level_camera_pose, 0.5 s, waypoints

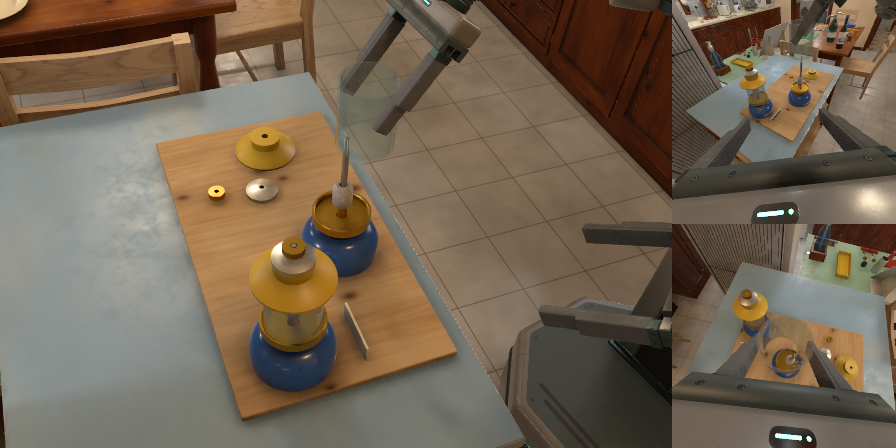R 68 585 775, -54 80 -27, -45 0 89, 83. L 304 626 526, -71 51 49, 53 -7 84, 128. Camera 929, 3 73 69, 100 -5 0
R517646444446580473455500589083 L576656381429551549553493584128

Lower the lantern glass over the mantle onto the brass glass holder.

R511648452446580473457500590080 L576657382
